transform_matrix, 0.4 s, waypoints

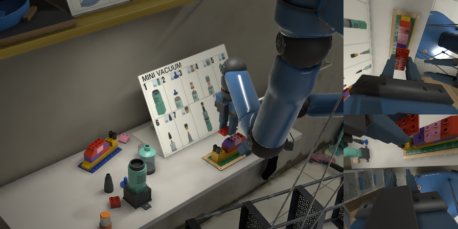R 310 -33 97, 50 40 -76, -7 -86 -50, 28. L 401 -74 123, 0 0 -100, -98 22 0, 31. Base. Camera -319 1255 1132, 49 -68 -54, -80 -60 3
right matrix: 0.861 -0.068 0.505 0.310 -0.303 -0.865 0.401 -0.033 0.409 -0.498 -0.765 0.097; gripper: 0.028
left matrix: -0.217 -0.976 0.002 0.401 -0.976 0.217 0.004 -0.074 -0.004 -0.001 -1.000 0.123; gripper: 0.031
base: 0.000 0.000 0.000

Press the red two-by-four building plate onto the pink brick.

right matrix: 0.861 -0.068 0.503 0.309 -0.303 -0.865 0.401 -0.033 0.408 -0.498 -0.766 0.097
left matrix: -0.213 -0.977 0.002 0.395 -0.977 0.213 -0.002 -0.119 0.002 -0.002 -1.000 0.104; gripper: 0.018
